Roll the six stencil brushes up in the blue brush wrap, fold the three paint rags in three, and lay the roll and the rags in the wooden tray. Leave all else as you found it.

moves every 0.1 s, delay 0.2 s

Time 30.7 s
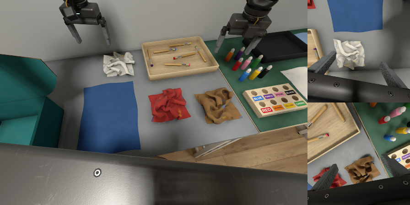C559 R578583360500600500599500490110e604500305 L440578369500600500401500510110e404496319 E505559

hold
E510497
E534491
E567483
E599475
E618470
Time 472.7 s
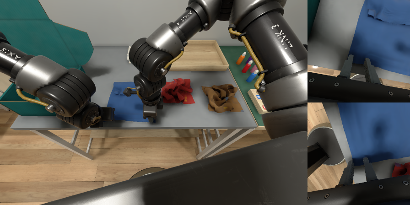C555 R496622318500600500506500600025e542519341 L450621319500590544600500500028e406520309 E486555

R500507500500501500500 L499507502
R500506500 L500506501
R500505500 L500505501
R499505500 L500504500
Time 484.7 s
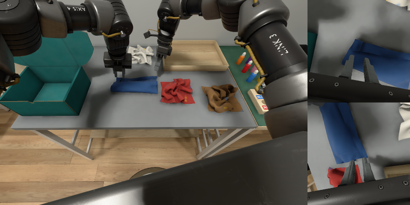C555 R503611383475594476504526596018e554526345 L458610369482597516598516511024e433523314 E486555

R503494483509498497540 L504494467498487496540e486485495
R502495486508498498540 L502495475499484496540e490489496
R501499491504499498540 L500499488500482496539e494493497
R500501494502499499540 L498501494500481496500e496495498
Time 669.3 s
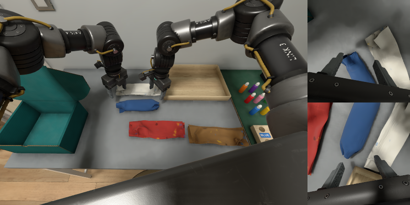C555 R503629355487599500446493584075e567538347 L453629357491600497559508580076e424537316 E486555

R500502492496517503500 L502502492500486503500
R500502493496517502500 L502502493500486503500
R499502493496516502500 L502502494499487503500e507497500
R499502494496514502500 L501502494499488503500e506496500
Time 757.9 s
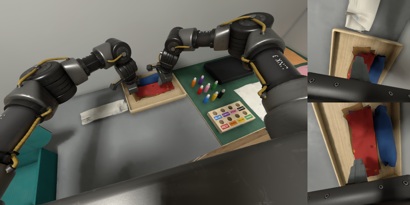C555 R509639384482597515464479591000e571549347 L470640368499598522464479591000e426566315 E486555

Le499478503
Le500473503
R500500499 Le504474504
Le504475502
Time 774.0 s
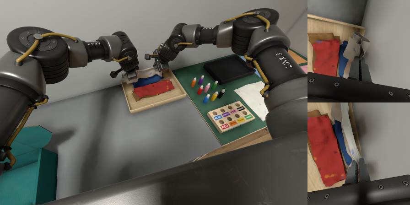C555 R504628410471582549469443576006e574547347 L469629396489582556470443577003e437547317 E486555

R516505516503501500500 L514505516504502499500
R513503514503501501500 L512503514
R510503512 L510503511503501500500
R508503509502500500500 L508502509
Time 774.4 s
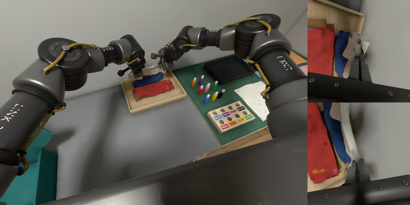C555 R510630417471580553471440574006e577550346 L475631402490579560471440575003e446552316 E486555

R507502506 L506502506502500500500
R504501503 L503501503
L500500501
hold
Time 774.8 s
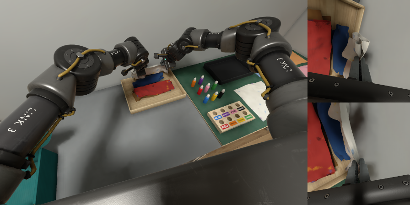C555 R513631420471579554471438573006e578551346 L478632405490578562471438573003e450555315 E486555

hold
hold
hold
hold
hold
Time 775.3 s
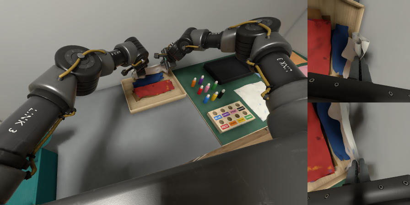C555 R513632420471579554471439573006e578551346 L478632405490578562471438573003e451555315 E486555

L500500500
R500503500 L500504500
R500508500 L501508500
R501513500 L501513500
R501516500 L501516500
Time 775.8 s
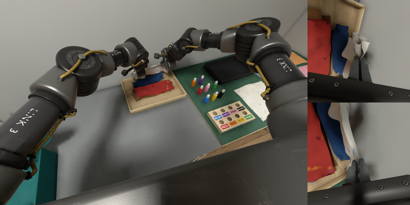C555 R513633420471579554471439573006e578552346 L478633405490578562471438573003e451556315 E486555

R502518497 L502518497e500518498
R503518493 L502518493500500500500
R505515488499500500500e505505499 L504515487499500500500
R506511483 L506511483
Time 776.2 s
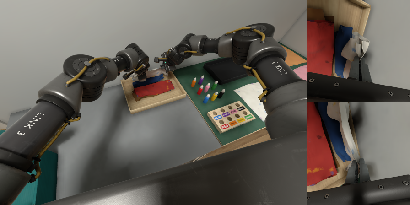C555 R514639418471579554471439573006e578557345 L478640404490578562471439573003e452562314 E486555

R507508480498500499500 L507508481498500499500
R507508479497500499500 L506508480497500499500
R506508481496500498500 L506508480496499499500
R505510481496500498500 L504510480495499500500
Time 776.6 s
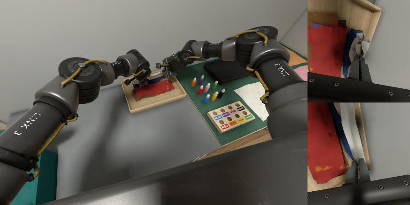C555 R516644411472580552470441575006e582557345 L481644397491580560471441575003e448563315 E486555

R504510483496500498500 L503510482495499500500
R504510484496500498500 L503511485495499499500
R502509487496500498500 L502510487496499499500
R501509489496500499500 L501509489496500499500
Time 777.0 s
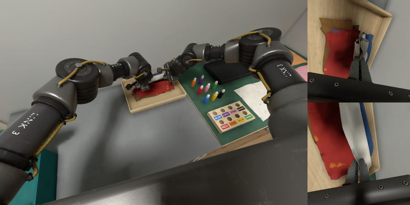C555 R518648404474584548469446578006e584558344 L482648390491584554469446578003e447564315 E486555

R501508491497500499500 L500507492497500500500
R501506493498500499500 L500505494497500500500
L501503496
hold
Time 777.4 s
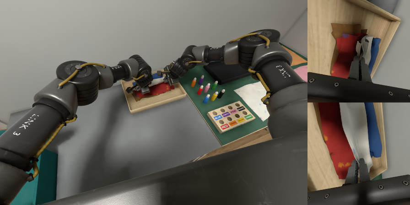C555 R519651401475586544468449580006e584559344 L483651386491586550469450581003e447566314 E486555

hold
hold
R500502497499500500500 L500501497
R501504494498500499500 L501504494499500499500
R502506490498500499500 L502506491498500499500
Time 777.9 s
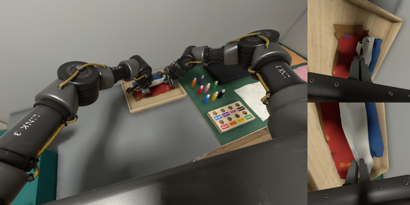C555 R519651400475586544468450581006e583559344 L483652386491586550469450581003e447566314 E486555

R502507490498500499500 L502507489498500499500
R503507490e500500500 L502507489498500499500
R502507491498500499500 L502507490498500499500
R501506492 L501506492
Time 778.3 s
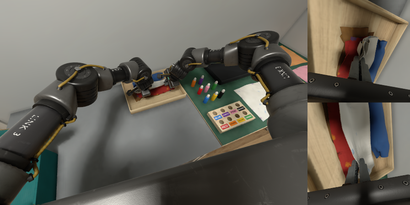C555 R520654396476588541467453582006e584560344 L484654382493588548468453582003e445567314 E486555

R502506493 L501506494499500500500
R502504495499500500500 L501504495
R501503496 L501503496499500500500
L500502497
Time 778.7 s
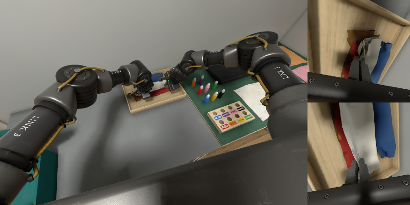C555 R520657394477589540467454583006e584561344 L485657379493588546468454583003e445569314 E486555

L500501499
R500500500
hold
hold
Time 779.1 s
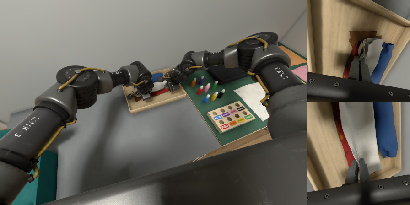C555 R520657393477589540467455583006e584561344 L485657379493589546468455583003e445569314 E486555

R501499498500500500522 L501499498500500500525
R501499496 L501499496
R502499495 L501499495
R502499495 L502499495
R501499496 L502499496
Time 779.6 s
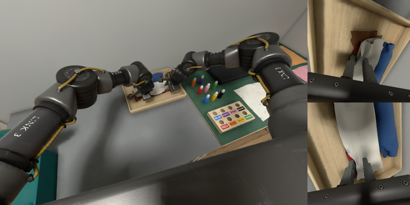C555 R521657392477589539467455583028e585561343 L485657377493589546468455583028e444569314 E486555

R501499497 L502499497
R501497497 L501497497
R501495497 L501495497
R501492496 L501493496
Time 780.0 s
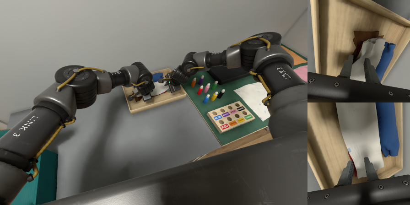C555 R521657390477589539467455583028e586561343 L486657376493589546467455583028e444569314 E486555

R502491494 L502491494e498491502
R503488492 L503487493
R504485491 L504485491
R504482489 L504482489
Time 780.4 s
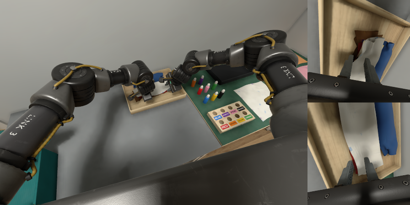C555 R522653388477589540467455583028e589558343 L486653374493589546468454583028e443565315 E486555

R505481488 L504481488
R504481488 L504481488
R504483490 L504483490
R502489494 L503489494
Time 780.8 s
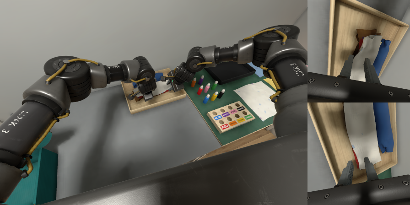C555 R524646384477589540467454583028e593554342 L488646370493589546468454583028e441561316 E486555

hold
hold
R500500500 L500500500
hold
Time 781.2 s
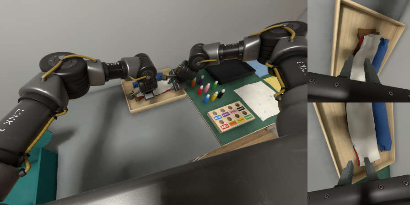C555 R525643382477589540467455583028e594552341 L489643368493589546468455583028e441560316 E486555

R501497497500500500540 L498497496500500500540
R504494494499500499540 L495494491498499500540
R506489490497500499540e504486500 L491489485497499500540
R509485486496500499540e507484498 L487485480496499500540e486480502
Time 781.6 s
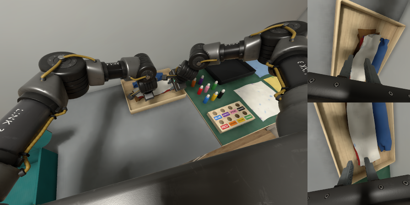C555 R525642381477589539467455583036e595551341 L488642366493589545467455583043e439559316 E486555

R511481482495500499540 L484482475495499500540e484469503
R512479479494500498540 L482479470494499500538
R514477478494500498539e505489498 L480478467493499500500e483458499
R514476477494499498500e512480493 L479477467492499500500e485450497
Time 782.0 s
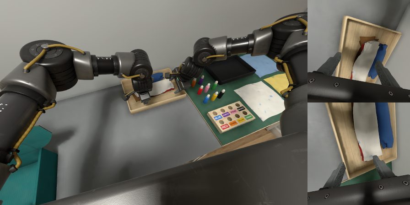C555 R529635375479592533466461586085e599544339 L482635357492592540466460585101e433549317 E486555

R515478476494499498500 L478478466492499501500e484454495
R517480475493500498500 L478480465492499500500e484464494
R518484473492500498500 L476483465492499500500e481467492
R519485474492500498500 L475485465492499501500
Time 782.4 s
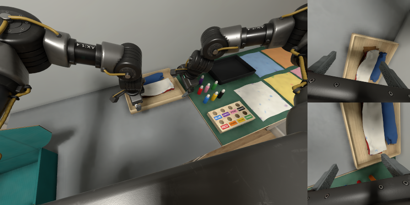C555 R535626365481595525465469589109e604537336 L474626344492595530465469588110e426532316 E486555

R518487474493500497500 L477487466492499501500
R517488475493500497500 L478489468492499501500e478485493
R516490478493500498500 L479490472493499500500e483479491
R514491481494500498500 L481491474494499500500e487479491
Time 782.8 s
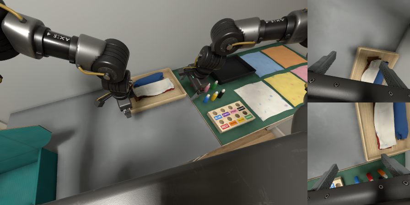C555 R543620354484597516464479591109e610533332 L464621331491597521464477591110e418523312 E486555

R512492483495500498500 L485491478495500500500
R510493485496499499500 L487493481495500501500
R508495489497499499500 L490495486496500501500
R507496491497500499500 L492496489
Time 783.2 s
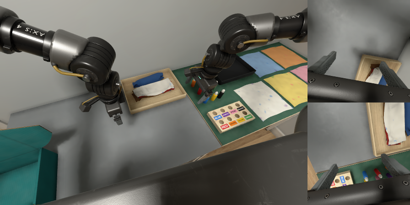C555 R548617348486599509464487592109e614530329 L457617322490599514464484592110e413517309 E486555

R504497494 L495497492498500500500
hold
hold
hold
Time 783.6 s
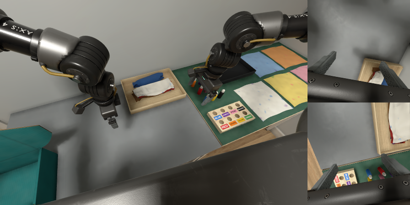C555 R550616345487599506464489592109e615530328 L455616318490599511464486592110e410516308 E486555

hold
hold
hold
hold
